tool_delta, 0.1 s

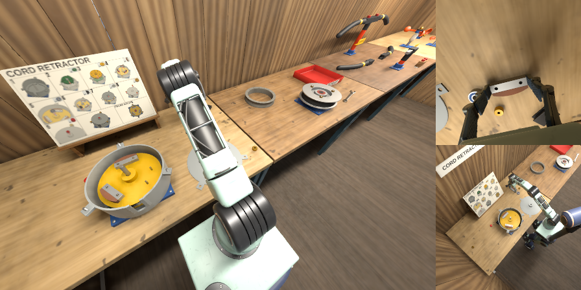R -166 590 697, 13 99 6, -49 1 87, 90. Base. Camera 1461, 0 77 64, 100 0 0

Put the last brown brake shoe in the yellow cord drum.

R496498468500500500487 B500500500
